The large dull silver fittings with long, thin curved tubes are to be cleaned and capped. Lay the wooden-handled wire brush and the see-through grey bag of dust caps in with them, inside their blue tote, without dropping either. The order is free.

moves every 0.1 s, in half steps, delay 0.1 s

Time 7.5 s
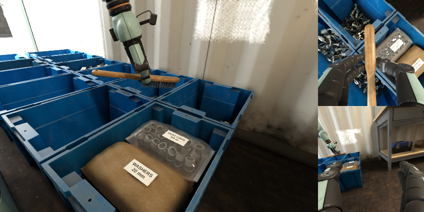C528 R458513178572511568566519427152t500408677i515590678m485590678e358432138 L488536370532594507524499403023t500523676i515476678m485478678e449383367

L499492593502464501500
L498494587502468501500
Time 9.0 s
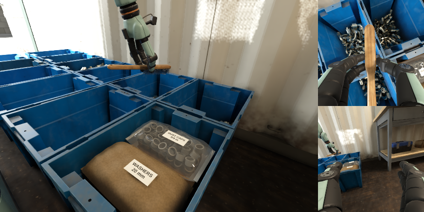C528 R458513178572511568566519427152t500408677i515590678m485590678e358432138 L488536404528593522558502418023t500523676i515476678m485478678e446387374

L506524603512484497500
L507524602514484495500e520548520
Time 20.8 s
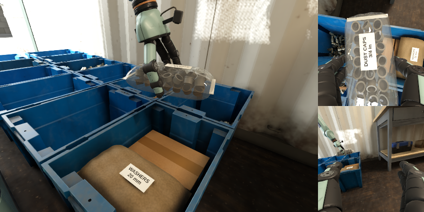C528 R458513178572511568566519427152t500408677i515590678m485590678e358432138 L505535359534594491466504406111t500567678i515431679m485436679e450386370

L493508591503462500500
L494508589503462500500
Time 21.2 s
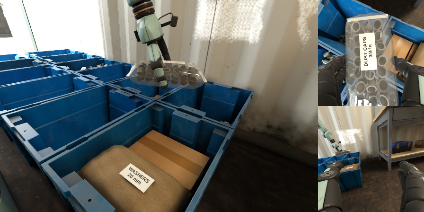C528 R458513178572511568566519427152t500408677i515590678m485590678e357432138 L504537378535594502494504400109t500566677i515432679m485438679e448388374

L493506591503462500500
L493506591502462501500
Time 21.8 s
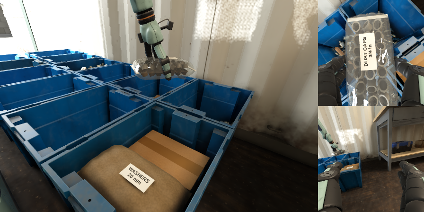C528 R458513178572511568566519427152t500408677i515590678m485590678e357432138 L502539407530594518537506407109t500566677i515432679m485438679e449392376

L495508588503462500500
L494506592503460500500
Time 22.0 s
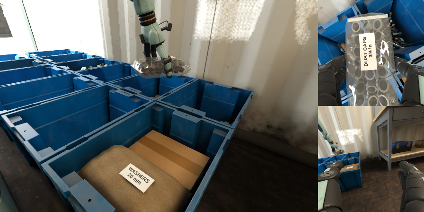C528 R458513178572511568566519427152t500408677i515590678m485590678e357432138 L501540416527594523549507413109t500566677i515432679m485438679e452394376

L496506590503460500500
L495506585503462500500
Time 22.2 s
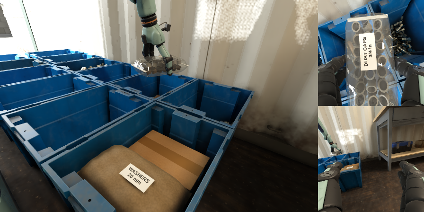C528 R458513178572511568566519427152t500408677i515590678m485590678e357432138 L500541426523593527562507421109t500566677i515432679m485438679e454397376

L496504580503466500500
L497504566503472500500
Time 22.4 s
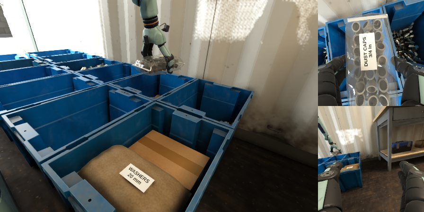C528 R458513178572511568566519427152t500408677i515590678m485590678e357432138 L500542435520593530572507431109t500566677i515432679m485438679e457401375

L498502544502480501500
L497500523502490501500
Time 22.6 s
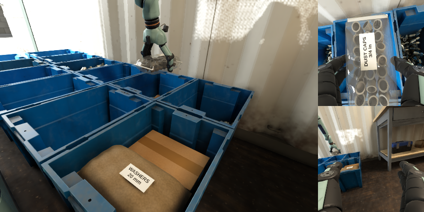C528 R458513178572511568566519427152t500408677i515590678m485590678e357432138 L499543441517593532578507438109t500566677i515432679m485438679e459405375

L498498509
L498498503503500500500
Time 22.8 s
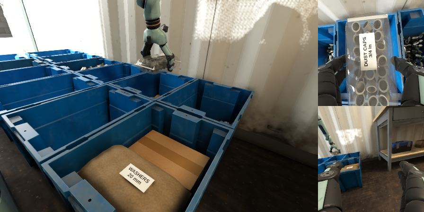C528 R458513178572511568566519427152t500408677i515590678m485590678e357432138 L499543443515593533579508440109t500566677i515432679m485438679e461407374

hold
hold
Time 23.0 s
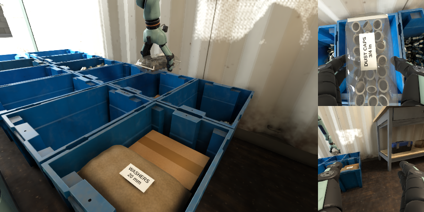C528 R458513178572511568566519427152t500408677i515590678m485590678e357432138 L499543443516593533580508440109t500566677i515432679m485438679e461407374

L500510500502500501500
L500526500
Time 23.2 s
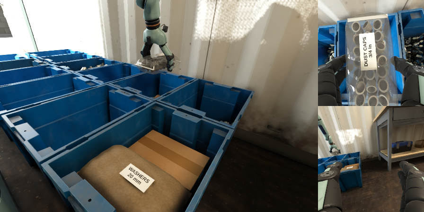C528 R458513178572511568566519427152t500408677i515590678m485590678e357432138 L499543444516593533580508440109t500566677i515432679m485438679e461407374

L501554498502500504500
L500576500504500505500
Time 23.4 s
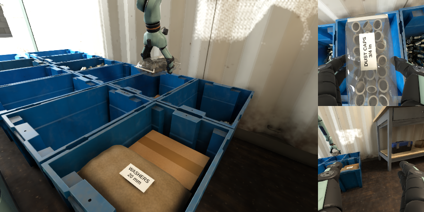C528 R458513178572511568566519427152t500408677i515590678m485590678e357432138 L499547444515593534579509440109t500566677i515432679m485438679e462409374

L500596497505500506500
L498602499508500506500
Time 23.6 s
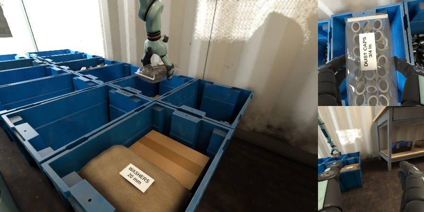C528 R458513178572511568566519427152t500408677i515590678m485590678e357432138 L499556443512593535579512440109t500566677i515432679m485438679e465416374

L501602498506500505500
L501600498
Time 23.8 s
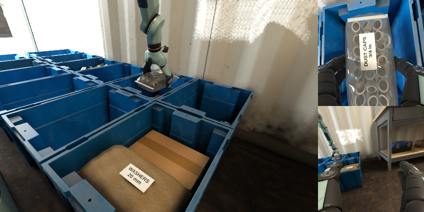C528 R458513178572511568566519427152t500408677i515590678m485590678e357432138 L499567443510592537579515440109t500566677i515432679m485438679e469427373

L500594500502500501500
L500588500
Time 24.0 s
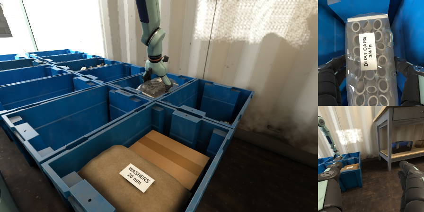C528 R458513178572511568566519427152t500408677i515590678m485590678e357432138 L499577444509592538579516441109t500566677i515432679m485438679e471437372

L501580498
L498572499
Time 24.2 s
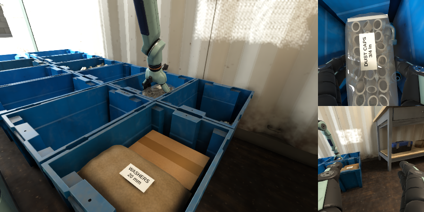C528 R458513178572511568566519427152t500408677i515590678m485590678e357432138 L499587443509592538579517441109t500566677i515432679m485438679e471447372

L497556500
L500540500
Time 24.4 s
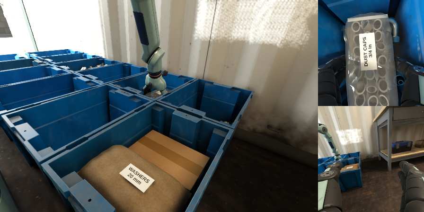C528 R458513178572511568566519427152t500408677i515590678m485590678e357432138 L499594443509592538579517441109t500566677i515432679m485438679e470455372

L502526501
L501522498
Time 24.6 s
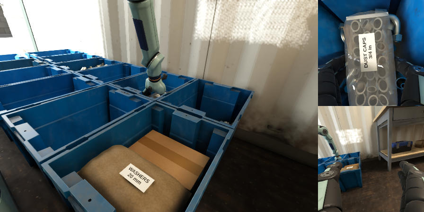C528 R458513178572511568566519427152t500408677i515590678m485590678e357432138 L499598444509592538579517441108t500566677i515433679m485438679e470460372

L498516499
hold
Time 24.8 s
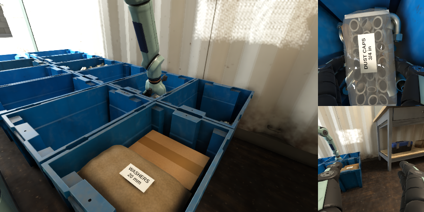C528 R458513178572511568566519427152t500408677i515590678m485590678e357432138 L499599444510592538579516441108t500566677i515433679m485438679e469462372

hold
hold
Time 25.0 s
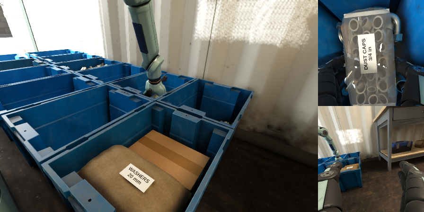C528 R458513178572511568566519427152t500408677i515590678m485590678e357432138 L500600444510592538579516441108t500566677i515433679m485438679e469463372

hold
Lt500489501i500511501m500509501
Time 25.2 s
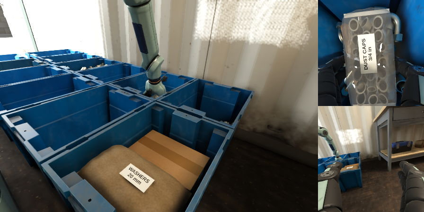C528 R458513178572511568566519427152t500408677i515590678m485590678e357432138 L500600444510592538579516441108t500566677i515433679m485438679e469463373

Lt500496500i500504500m500504500
L496500499t500501500i500500501m500499500
L497498498i500499500
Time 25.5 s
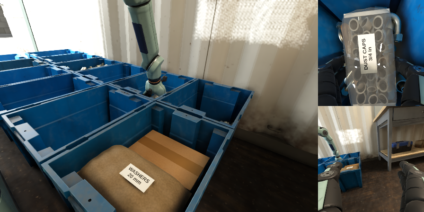C528 R458513178572511568566519427152t500408677i515590678m485590678e357432138 L499600444510592538579516441110t500567677i515433679m485437679e469463373

Lm500499500
L498496499t500499500i500499500
